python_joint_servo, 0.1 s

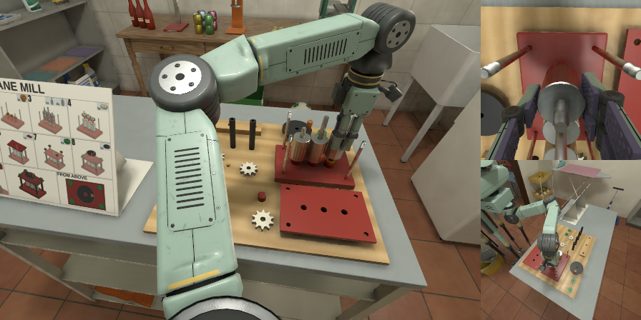R joints -8 112 82 89 69 98 24, 636 -336 131, 1 0 -100, -96 29 -1, 43. Torso joints 581. Base. Head -10 45. Camera 237 -14 494, 70 -12 -70, -17 -99 0
arm.servo_j([-0.144, 1.947, 1.434, 1.549, 1.203, 1.705, 0.413])
arm.gripper.move(0.043)
torso.move(0.581)
base.move(0.000, 0.000, 0.000)
head.move(-0.168, 0.781)

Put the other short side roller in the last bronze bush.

arm.servo_j([-0.147, 1.943, 1.436, 1.557, 1.205, 1.700, 0.409])
arm.gripper.move(0.033)
